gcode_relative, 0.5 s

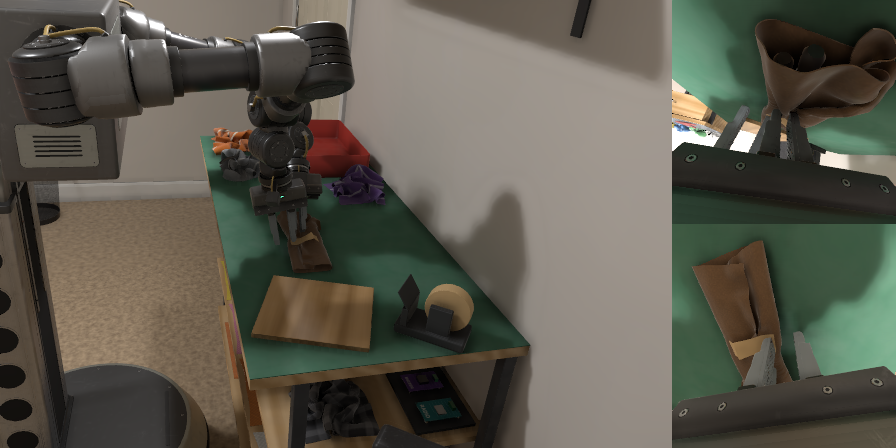R 447 -62 29, 18 0 -98, -98 2 -18, 25. L 486 -23 33, -6 -71 -71, 100 -3 -6, 9. Base. Camera 212 -1134 608, 28 85 -44, 96 -27 8

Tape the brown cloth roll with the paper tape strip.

T1 G91 G1 X-2.8 Y0.3 Z-3.7 A0.2 B0.1 C0.0 S28.2
T2 G91 G1 X0.0 Y0.0 Z0.0 A0.0 B0.0 C0.0 S9.5
